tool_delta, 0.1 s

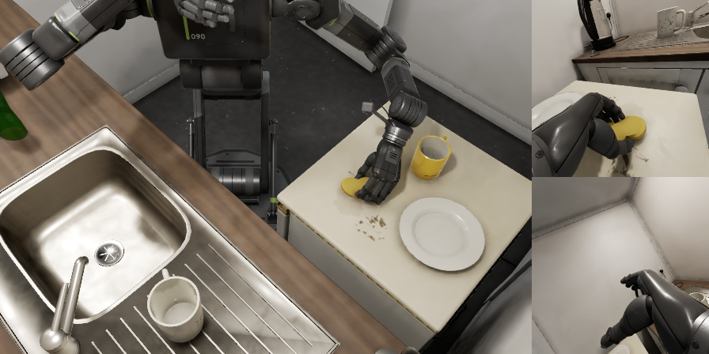R -57 503 753, 97 17 -20, -13 -37 -92, 96, tips 15 -12 123, 21 106 124, 4 106 125, -13 107 122, -28 104 102. L 241 1001 675, -44 89 -10, 5 14 99, 38, tips 17 -17 125, 21 -71 125, 4 -71 125, -12 -73 121, -28 -90 109. Camera 1896, 0 82 58, 100 0 0

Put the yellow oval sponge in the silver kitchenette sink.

R500501501500500500500 L496463507499500499497t499496499i500500500m500501500r500501500l500500500
